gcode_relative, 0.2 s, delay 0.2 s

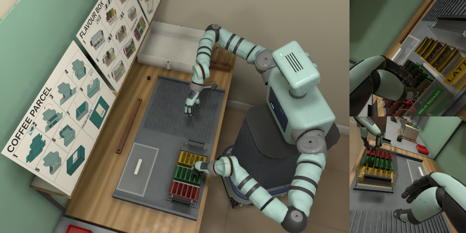R 491 -110 177, -17 30 -94, 86 50 0, 24, tips 13 21 105, 18 57 106, 3 58 105. L 539 160 114, 7 1 -100, -84 55 -5, 5, tips 13 -30 105, 18 -49 105, 3 -47 105. Base. Camera 781 581 1343, -14 -50 -85, -97 23 2

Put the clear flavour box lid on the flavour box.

T1 G91 G1 X0.0 Y0.0 Z0.0 A0.0 B0.0 C0.0 S24.0
T2 G91 G1 X-0.3 Y-0.2 Z27.7 A0.0 B0.0 C0.0 S8.5
T2 M100 (thumb) -1.1 -0.4 -1.0
T2 M100 (middle) 1.0 -0.1 0.0
